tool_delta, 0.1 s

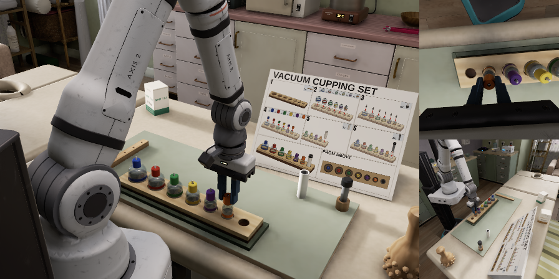R 49 593 792, 0 100 0, -84 0 55, 21. Base. Camera 698, 0 48 88, 100 -1 0

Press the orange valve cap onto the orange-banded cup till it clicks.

R500500509500500500479
